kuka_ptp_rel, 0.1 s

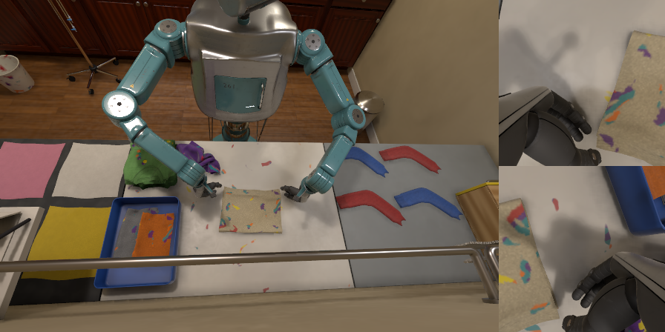R joints 88 29 -103 84 95 -70 120, 477 -92 44, -35 65 -68, 23 -64 -73, 23, tips 15 28 124, 21 65 125, 4 66 125. L joints 65 37 -65 79 75 -93 95, 491 197 45, -43 -60 -67, -31 -61 73, 23, tips 15 -28 125, 21 -66 126, 4 -66 125. Torso joints 299. Base. Camera 804 -40 905, -45 9 -89, 3 100 9

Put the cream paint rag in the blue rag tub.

R: PTP_REL {A1 1.34, A2 -1.21, A3 -0.45, A4 -0.29, A5 -0.50, A6 -2.09, A7 -1.50}
R: GRIP(29.8)
R: SET_thumb({thumb_x 0.2, thumb_y -5.6, thumb_z 0.0})
R: SET_index({index_x 0.4, index_y 5.4, index_z -0.1})
R: SET_middle({middle_x 0.0, middle_y 6.2, middle_z 0.1})
L: PTP_REL {A1 1.37, A2 -0.37, A3 -1.00, A4 0.92, A5 -1.42, A6 -1.30, A7 -1.23}
L: GRIP(28.6)
L: SET_thumb({thumb_x 0.0, thumb_y 4.2, thumb_z 0.4})
L: SET_index({index_x 0.1, index_y -4.5, index_z 0.3})
L: SET_middle({middle_x 0.0, middle_y -5.1, middle_z 1.0})
